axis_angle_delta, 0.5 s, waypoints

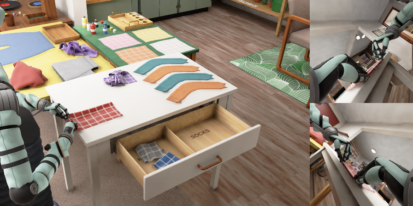R 339 -56 866, 48 58 -66, 43 50 75, 0, tips 10 34 105, 20 38 104, 1 41 107. L 339 52 867, 48 -59 -65, -43 49 -76, 0, tips 12 -33 105, 17 -43 106, 3 -43 106. Base. Camera -34 -1321 1853, 46 70 -55, 84 -54 2

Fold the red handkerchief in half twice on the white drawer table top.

right position: 2.2 0.0 4.8; rotation: -0.09 0.98 -0.16 10.2; thumb: 0.4 2.1 -0.8; index: -0.4 -0.9 -0.4; middle: 0.3 -0.9 -0.5
left position: 2.1 0.0 4.9; rotation: 0.10 0.99 0.13 10.2; thumb: 0.3 -2.0 -0.8; index: -0.1 1.3 -0.5; middle: 0.1 0.6 -0.3
base: 0.0 0.0 0.0
